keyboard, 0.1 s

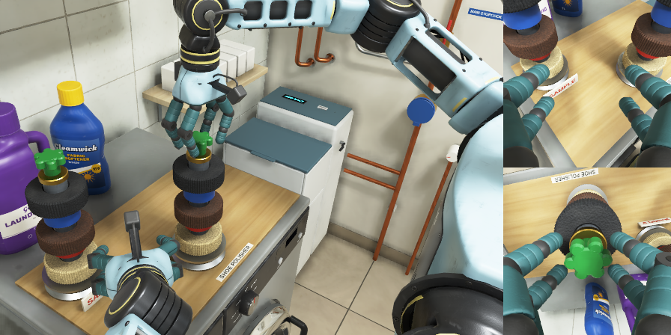R -61 400 653, 0 100 0, -65 0 -76, 44, tips 19 -30 131, 19 30 131, -19 30 131, -19 -30 131. L -140 504 471, -28 50 82, 95 0 32, 70, tips 19 43 131, 19 -43 131, -19 -43 131, -19 43 131. Base. Camera 678, 4 57 82, 100 -7 0

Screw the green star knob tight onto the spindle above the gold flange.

R> r11 w1 z7 thumb 0 -6 0 index 0 6 0 middle 0 6 0 ring 0 -6 0 L> x1
